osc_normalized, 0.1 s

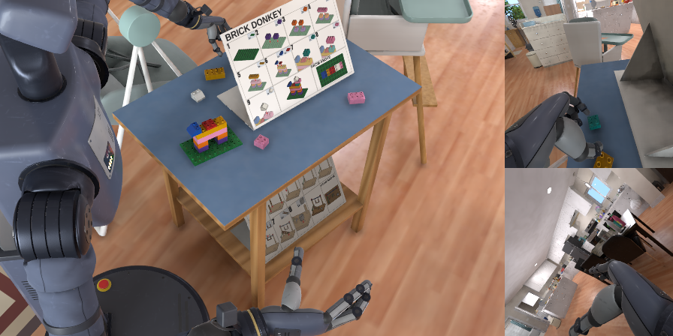R 495 -318 1153, 60 80 7, 80 -60 -5, 96, tips 15 -12 123, 21 106 124, 4 106 125, -13 107 122, -28 104 102. L 395 715 802, 36 -28 -89, -62 -79 0, 36, tips 15 -11 124, 15 -82 125, 7 -43 74, -10 -40 66, -21 -39 59. Base. Camera 330 -738 1936, 6 63 -77, 99 -11 -1

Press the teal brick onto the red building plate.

[0.000, 0.000, 0.000, 0.000, 0.000, 0.000, -1.00, 0.000, 0.000, 0.000, 0.000, 0.000, 0.000, 0.000, 0.000, 0.000, 0.000, 0.000, 0.000, 0.000, 0.000, 0.000, 0.017, 0.030, -0.021, 0.000, 0.006, -0.019, 0.24, 0.000, 0.000, 0.000, 0.000, 0.000, 0.000, 0.000, 0.000, 0.000, 0.000, 0.000, 0.000, 0.000, 0.000, 0.000, 0.000, 0.000, 0.000]
